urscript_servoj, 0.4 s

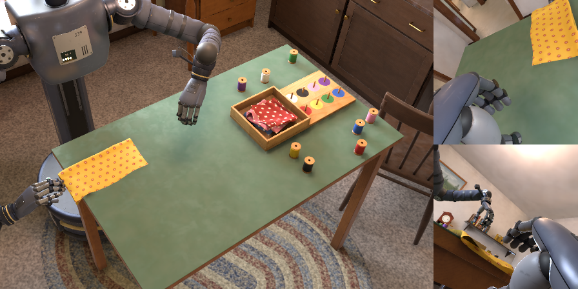R joints 13 43 -16 67 150 -90 -104, 458 -263 0, 13 91 -40, 7 39 92, 68, tips 15 5 124, 21 88 125, 4 88 125, -12 89 121, -28 91 109. L joints 51 52 -35 108 86 -83 -19, 505 213 131, 0 0 -100, -47 88 0, 41, tips 15 -19 124, 21 -75 125, 4 -75 125, -13 -75 122, -27 -77 110. Torso joints 642. Base. Camera 1472 -431 1310, -51 41 -75, 59 81 4
servoj([0.2344, 0.7451, -0.2848, 1.1636, 2.6238, -1.5663, -1.8125]) # right
rq_move(73) # right
set_thumb([0.015, 0.005, 0.124]) # right
set_index([0.021, 0.088, 0.125]) # right
set_middle([0.004, 0.088, 0.125]) # right
set_ring([-0.012, 0.089, 0.121]) # right
set_little([-0.028, 0.091, 0.109]) # right
servoj([0.8977, 0.9089, -0.6059, 1.8880, 1.4999, -1.4460, -0.3245]) # left
rq_move(147) # left
set_thumb([0.015, -0.019, 0.124]) # left
set_index([0.021, -0.075, 0.125]) # left
set_middle([0.004, -0.075, 0.125]) # left
set_ring([-0.013, -0.075, 0.122]) # left
set_little([-0.027, -0.077, 0.110]) # left
set_torso([0.642])
set_base([0.000, 0.000, 0.0000])

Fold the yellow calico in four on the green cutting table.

servoj([0.2495, 0.6371, -0.2175, 1.0805, 2.5436, -1.6744, -1.8241]) # right
rq_move(74) # right
set_index([0.021, 0.089, 0.125]) # right
set_ring([-0.012, 0.088, 0.121]) # right
set_little([-0.028, 0.090, 0.109]) # right
servoj([0.8952, 0.9171, -0.5956, 1.8687, 1.5254, -1.4499, -0.3612]) # left
rq_move(148) # left
set_thumb([0.015, -0.018, 0.124]) # left
set_index([0.021, -0.074, 0.125]) # left
set_little([-0.027, -0.078, 0.110]) # left
set_base([0.000, 0.000, 0.0006])
